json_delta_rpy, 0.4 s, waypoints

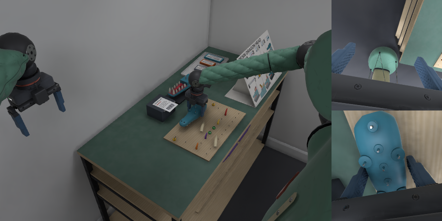R 710 -615 37, 0 0 -100, -100 1 0, 71. L 783 115 499, 0 0 -100, 0 -100 0, 110. Base. Camera 153 374 1007, 46 -61 -65, -81 -58 -4

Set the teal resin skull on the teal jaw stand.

{"right": {"position": {"x": 0.4, "y": -0.2, "z": 3.5}, "grip": 0.44}}
